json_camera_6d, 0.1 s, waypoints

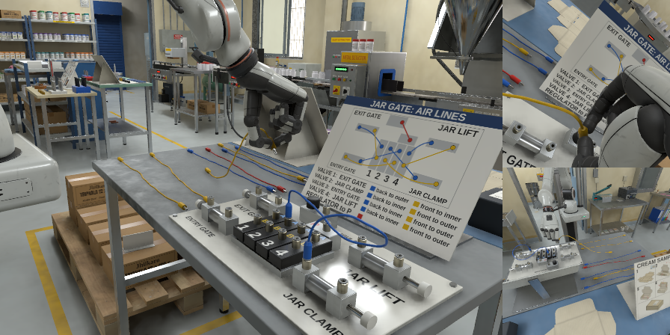R 50 -41 862, 6 96 29, 84 -20 50, 0, tips 24 52 155, 26 79 157, 9 64 89, -14 61 79, -31 59 72. Base. Camera 390, 2 -96 -29
{"arm": {"position": [0.050, -0.041, 0.862], "rotation": [-0.532, -0.217, 0.818, 0.845, -0.200, 0.496], "gripper": 0.000, "thumb": [0.024, 0.052, 0.155], "index": [0.026, 0.079, 0.157], "middle": [0.009, 0.064, 0.089], "ring": [-0.014, 0.061, 0.079], "little": [-0.031, 0.059, 0.072]}, "base": [0.000, 0.000, 0.000]}

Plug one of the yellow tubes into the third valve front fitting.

{"arm": {"position": [0.058, -0.020, 0.793], "rotation": [-0.480, -0.434, 0.762, 0.875, -0.171, 0.454], "gripper": 0.000, "thumb": [0.028, 0.074, 0.142], "index": [0.031, 0.056, 0.142], "middle": [0.009, 0.064, 0.089], "ring": [-0.014, 0.062, 0.079], "little": [-0.030, 0.059, 0.072]}, "base": [-0.001, -0.001, 0.000]}
